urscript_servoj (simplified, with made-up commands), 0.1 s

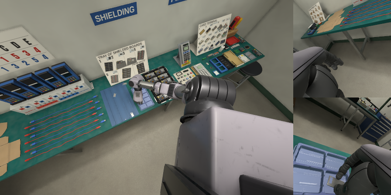R joints 1 29 76 63 -94 -114, 312 -393 15, -1 0 -100, -26 97 0, 2, tips 15 34 124, 21 58 125, 5 43 74, -11 40 66, -27 38 60. L joints -43 43 134 9 -52 37, 299 359 194, 0 0 -100, -100 0 0, 96, tips 15 12 123, 26 -105 124, 5 -106 125, -16 -106 122, -40 -102 103. Torso joints 614. Base. Head -76 66. Camera 175 -58 900, 10 -40 -91, -97 -24 0
right: servoj([0.0144, 0.5011, 1.3268, 1.1022, -1.6389, -1.9908])
right: rq_move(251)
right: set_thumb([0.015, 0.034, 0.124])
right: set_index([0.021, 0.058, 0.125])
right: set_middle([0.005, 0.043, 0.074])
right: set_ring([-0.011, 0.040, 0.066])
right: set_little([-0.027, 0.038, 0.060])
left: servoj([-0.7468, 0.7437, 2.3452, 0.1524, -0.9122, 0.6427])
left: rq_move(0)
left: set_thumb([0.015, 0.012, 0.123])
left: set_index([0.026, -0.105, 0.124])
left: set_middle([0.005, -0.106, 0.125])
left: set_ring([-0.016, -0.106, 0.122])
left: set_little([-0.040, -0.102, 0.103])
set_torso([0.614])
set_base([0.000, 0.000, 0.0000])
set_head([-1.3261, 1.1484])

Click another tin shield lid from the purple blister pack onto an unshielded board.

right: servoj([0.0170, 0.4985, 1.3219, 1.0989, -1.6372, -1.9933])
right: rq_move(249)
right: set_thumb([0.015, 0.035, 0.125])
right: set_index([0.021, 0.059, 0.126])
right: set_ring([-0.012, 0.040, 0.065])
left: servoj([-0.7482, 0.7470, 2.3453, 0.1520, -0.9109, 0.6464])
set_head([-1.3250, 1.1484])
